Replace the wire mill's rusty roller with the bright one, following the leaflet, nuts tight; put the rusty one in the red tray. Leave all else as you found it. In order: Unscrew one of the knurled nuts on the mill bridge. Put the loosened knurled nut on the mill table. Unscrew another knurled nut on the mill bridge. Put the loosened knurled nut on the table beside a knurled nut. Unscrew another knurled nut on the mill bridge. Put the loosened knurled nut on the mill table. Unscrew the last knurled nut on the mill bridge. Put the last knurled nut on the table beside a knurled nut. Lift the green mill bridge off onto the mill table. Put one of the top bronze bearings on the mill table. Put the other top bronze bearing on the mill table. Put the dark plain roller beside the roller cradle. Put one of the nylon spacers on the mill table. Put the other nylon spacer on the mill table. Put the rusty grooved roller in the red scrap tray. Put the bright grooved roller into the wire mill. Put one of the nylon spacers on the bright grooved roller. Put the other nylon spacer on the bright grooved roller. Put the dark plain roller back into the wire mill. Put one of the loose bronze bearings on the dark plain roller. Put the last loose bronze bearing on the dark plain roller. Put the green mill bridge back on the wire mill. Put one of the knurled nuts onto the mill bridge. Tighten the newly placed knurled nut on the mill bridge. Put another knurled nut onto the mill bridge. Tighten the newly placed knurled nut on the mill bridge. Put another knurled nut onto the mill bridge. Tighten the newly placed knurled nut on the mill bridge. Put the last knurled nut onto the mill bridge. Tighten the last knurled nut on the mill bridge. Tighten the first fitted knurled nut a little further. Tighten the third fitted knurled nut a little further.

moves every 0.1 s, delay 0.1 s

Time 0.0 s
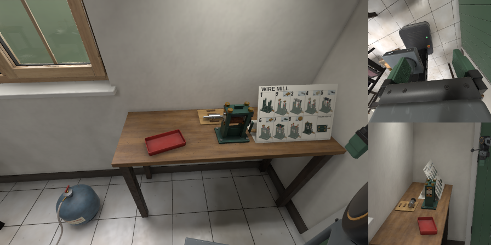C541 R613581307500600501599500484094e547540254 E508541

hold
R500497500
R500490500e500491500
R500482500e500482500
R500478500e500477500
R500480500e500478500
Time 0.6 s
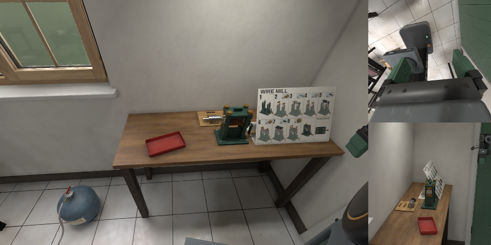C541 R613581307500600501599500484094e547542254 E508541

R500485500e500482500
hold
hold
hold
R500499500
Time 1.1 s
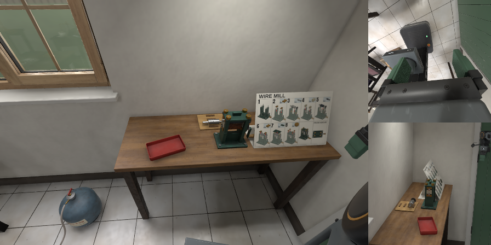C541 R613581307500600501599500484094e547540254 E508541

hold
B500500501
B503500509
B509500522
B515501538
R499500502 B520501552
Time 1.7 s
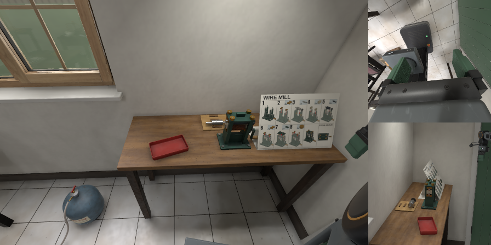C541 R613581307500600501599500484094e547540253 E508541

B525501562
B528502569
B529502574
B530502575
B529502571
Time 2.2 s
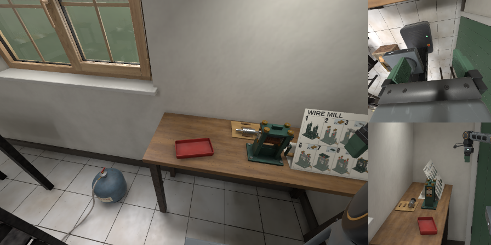C541 R613581307500600501599500484094e548540252 E508541

R500500501 B527502567
B523501558
B519501546
B514501534
R501500499 B508500520
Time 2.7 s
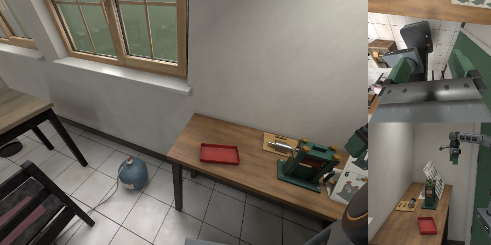C541 R613581307500600500599500484094e547540253 E508541

B506500506
R501500498 B514500499
B528500499
B542500499
B552500499
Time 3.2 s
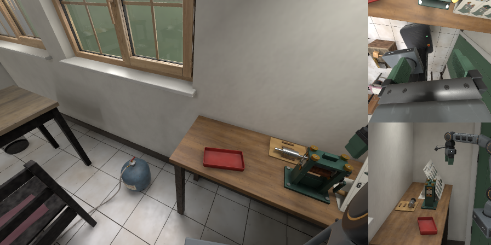C541 R613581307500600501599500484094e547540252 E508541

B557500500
B556500500
B549500500
B538500500
B524500500
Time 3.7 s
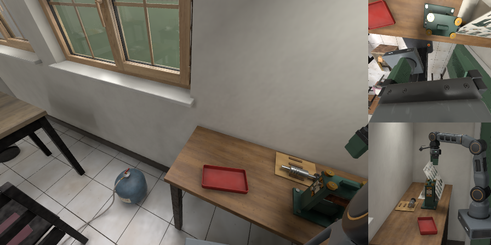C541 R613581307500600500599500484094e547540252 E508541

hold
hold
hold
hold
hold
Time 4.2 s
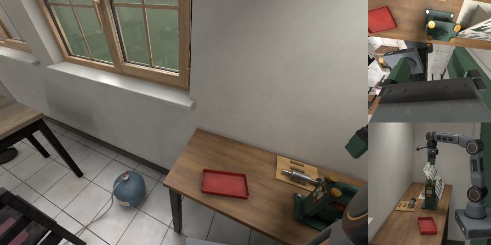C541 R613581307500600501599500484094e547540254 E508541

E487501
E461504
E426507
E394511
E372513
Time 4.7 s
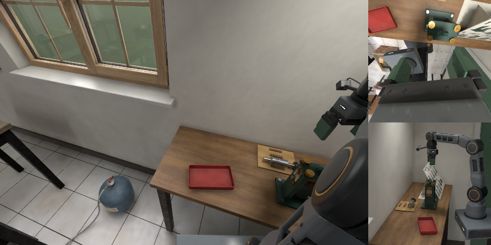C542 R596581328500600501600500502094e541540264 E498542

E364514
E371513
E393511
E427507
hold
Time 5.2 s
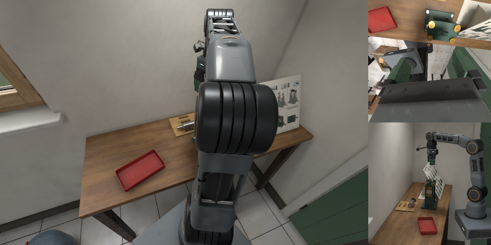C546 R510579371500600500578500563094e506538286 E460545

hold
hold
hold
hold
hold
R501500501500503500460
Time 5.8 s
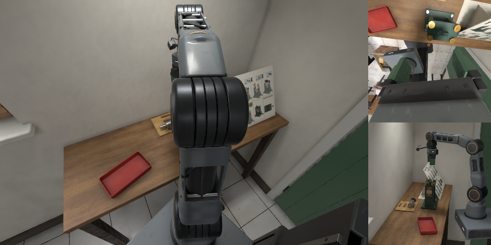C546 R497579372500600500571500570094e501538287 E455546

R503503504500515500460
R506506507500530500460
R508509509500540499500
R508510511500545499460
R508510511500547500460
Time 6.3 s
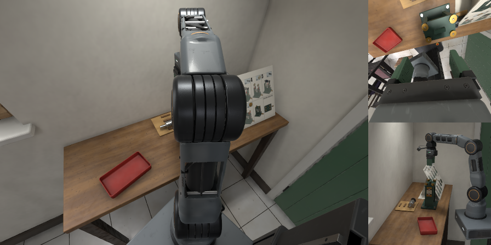C546 R500582375500600500595500530077e501538289 E455546

R509510511500547500460
R509510511500547500500
R508510511500547500500
R508510511501548500500
R508510510501548499500
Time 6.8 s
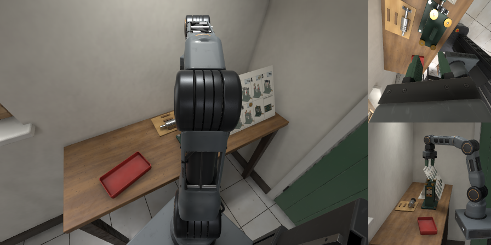C546 R504587381500600500585500447033e502540295 E455546

R508511510500547500500
R508511511500547500500
R508511511500547500500
R508511510501547499500
R508511510501547499500
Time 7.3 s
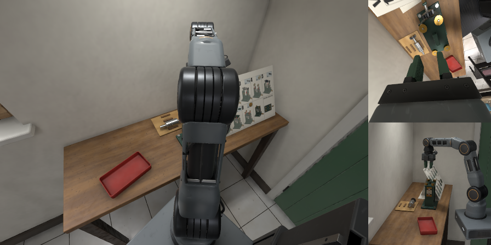C546 R509593386500600500513500401032e503541301 E455546

R507512510500548500500
R507512510500548500500
R507512509500547500500
R507513508501547500500
R506514508501547499500
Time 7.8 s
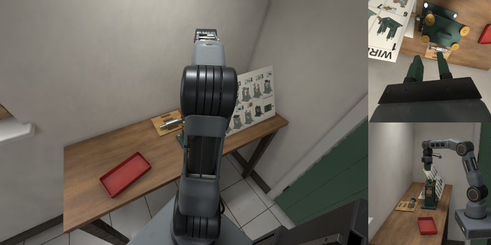C546 R513599391500600500432499426032e504544307 E455546

R504513506500542499500
R503511504500534500500
R502507502500520500500
hold
R499499500500501500500
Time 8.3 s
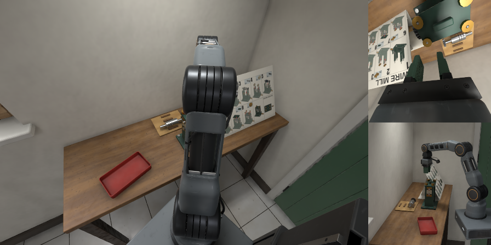C546 R515605394500600500403500476032e505545310 E455546

hold
hold
R502511497
R504522494501501500500
R504527492
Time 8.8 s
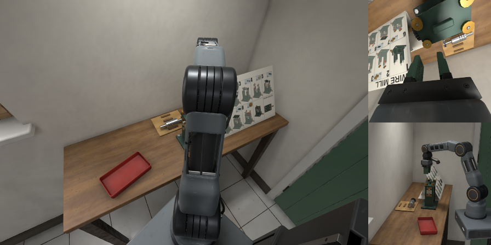C546 R515608393500600500403500477032e505545310 E455546

R504527493
R503528495
R501526498
R500516500
hold
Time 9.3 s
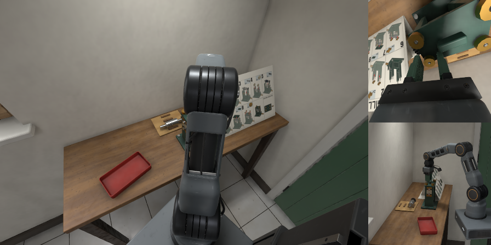C546 R516622390500600500403500478032e506545310 E455546

R500500500
R499500500500500500467
hold
R500500500
hold
hold
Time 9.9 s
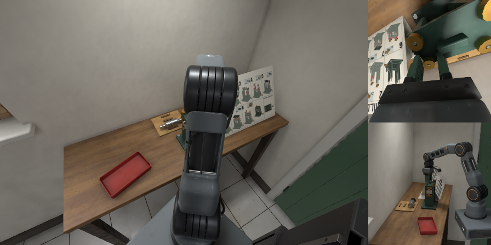C546 R516622391500600500403500478028e506545310 E455546

hold
hold
hold
R498499500500477500500
R498499500500454500500
R498499500500444500500
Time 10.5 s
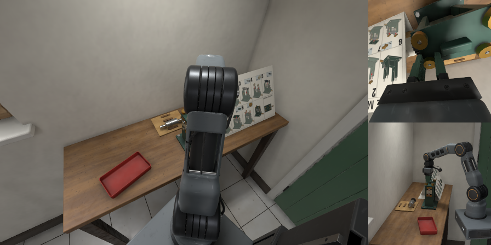C546 R516622391500600500410500457023e506545310 E455546

R498499500500442500500
R498499499500442500500
R498499499500442500500
R498499499500442500500
R498499499500443500500
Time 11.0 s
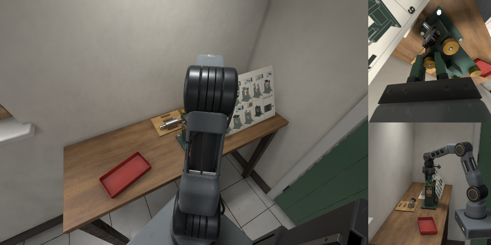C546 R516622391500600501492501400023e506545310 E455546

R498499499500443500500
R498499499499442500500
R498499499499442500500
R498499498500442500500
R498499498500443499500
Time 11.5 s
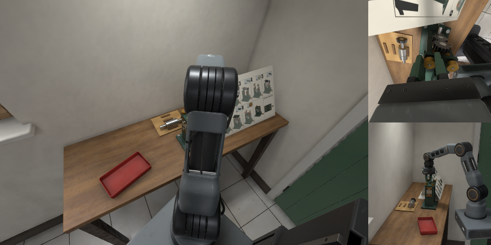C546 R516622391500600501582501443023e506546310 E455546

R499499498499443499500
R499499498499442500500
R499499498499442500500
R499499498499442500500
R499499498499443499500
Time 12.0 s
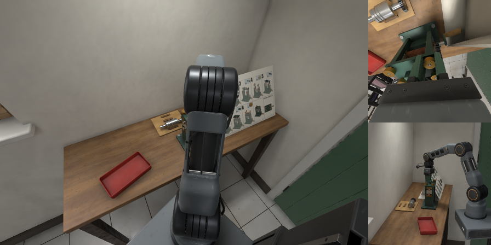C546 R516622391500600501591500542023e506545310 E455546

R499499498499443499500
R499499498499442500500
R500499498500442500500
R500499499500442500500
R500499499499443500500
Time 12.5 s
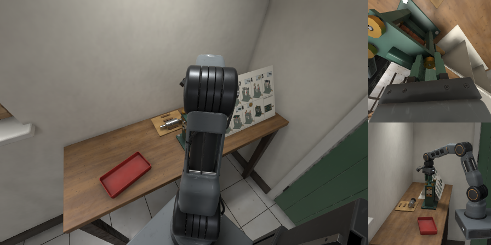C546 R516622391500600501509499600023e506545310 E455546

R500499499499445500510
R500499499500460500500
R500500499500477500500
R500500500500490500500
R500500500
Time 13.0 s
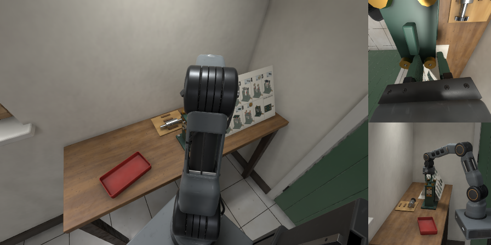C546 R516622391500600501441499581033e506545310 E455546

hold
hold
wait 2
R500500500500523500500
R500500500500547500500
R500500500500557500500
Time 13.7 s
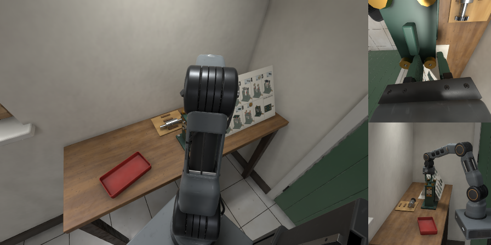C546 R516622390500600501450499587033e506545310 E455546

R499500501500557500500
R499500501500557500500
R497500501500557500500
R500500500500556500500
R501499500500557500500
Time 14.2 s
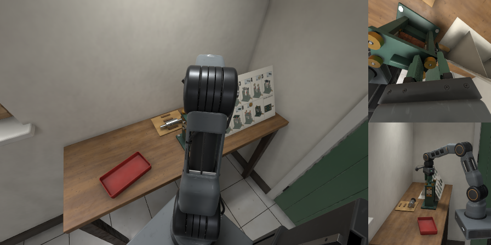C546 R516622391500600501550499586033e506545310 E455546

R500500500500557500500
R500500500500557500500
R500500500500557500500
R500500500500557500500
R500500500500557500500
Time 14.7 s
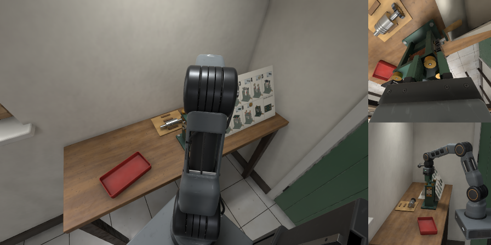C546 R516622391500600500600500500033e506545310 E455546

R500500500500557500500
R500500500500557500500
R500500500501557500500
R500500500501556500500
R500499500500556500500
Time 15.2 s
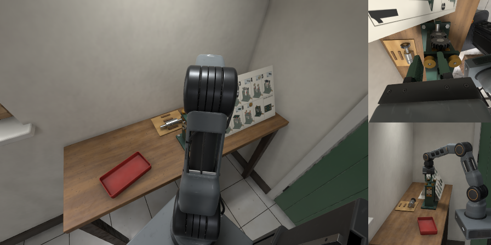C546 R516622391500600500549500413033e506545310 E455546

R500499500500557500500
R500500500500557500500
R500500500500557500500
R500500500500557500500
R500500500501557500500
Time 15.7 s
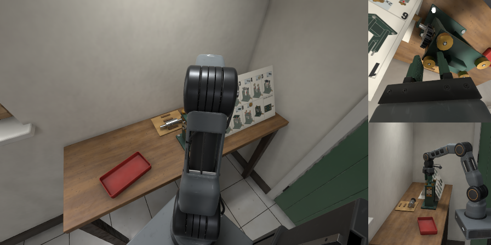C546 R516622391500600500450500413033e506546311 E455546

R500500500501554500466
R500500500500539500500
R500500500500523500500
R500500500500510500500
hold
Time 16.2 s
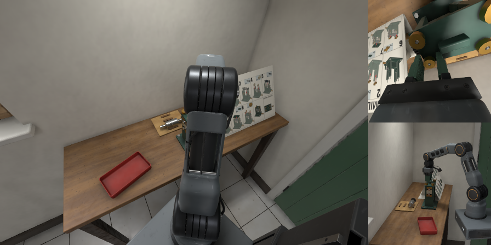C546 R516622391500600500403500476025e506545310 E455546

hold
hold
hold
R499500500500477500500
R499500500500453500500
R499500500500443500500
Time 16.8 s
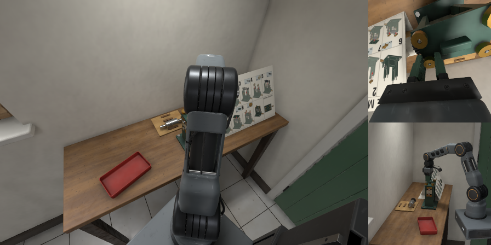C546 R516622391500600501410500457023e506545310 E455546

R499500500499443500500
R499500500499443500500
R499500500500443500500
R499500500500442500500
R499500500500442500500
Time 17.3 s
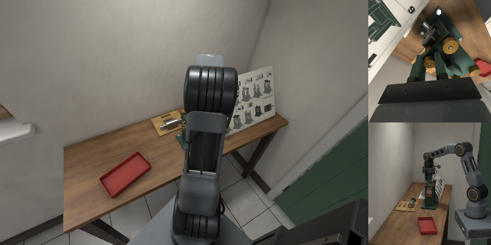C546 R516622391500600501492501400023e506545310 E455546

R499500500500443500500
R499500500499443500500
R499500500499443500500
R499500500500443500500
R499500500500443500500
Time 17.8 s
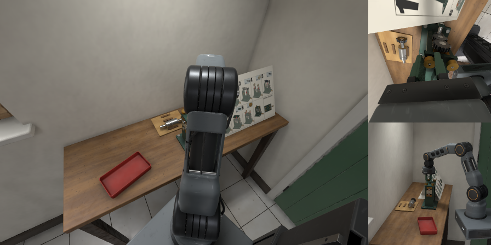C546 R516622391500600501582501443023e506545310 E455546

R499500500499443500500
R499500500499443500500
R499500500500442500500
R499500500500442500500
R499500500500443500500
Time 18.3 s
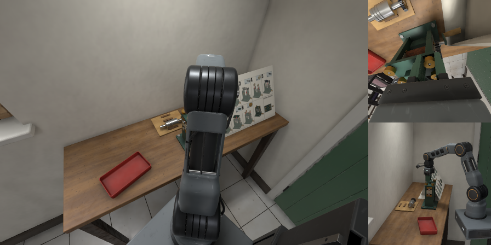C546 R516622391500600500590500543023e506545310 E455546

R499500500500443500500
R500500500500443500500
R500500500500443500500
R499500500500443500500
R499500500500443500500
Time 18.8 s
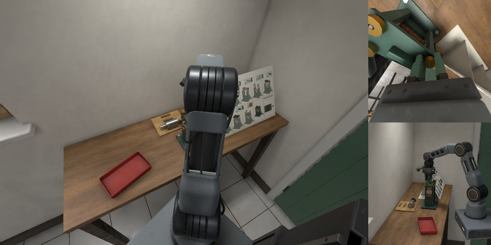C546 R516622391500600500508500600023e506545310 E455546

R499500500500446500510
R500500500500460500500
R500500500500477500500
R500500500500490500500
hold
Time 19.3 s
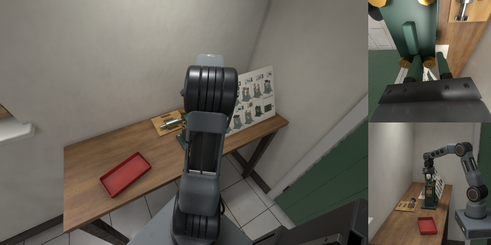C546 R516622391500600500441500581033e506545310 E455546

hold
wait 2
R500500500500524500500
R500500500500547500500
R500500500500556500500
R500499500500556500500
